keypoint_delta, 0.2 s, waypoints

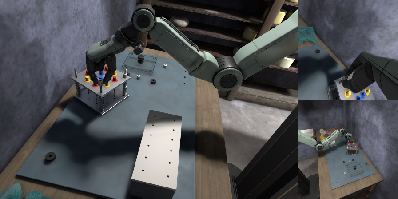R -124 434 581, -5 100 -1, -100 -5 -8, 4, tips 19 39 149, 21 70 151, 8 54 78, -13 51 69. Base. Camera 1493, 8 66 75, 99 -12 0

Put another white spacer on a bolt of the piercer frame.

R500514500495500500504500500t501508498i501493498m500499501r500499500 B500500500
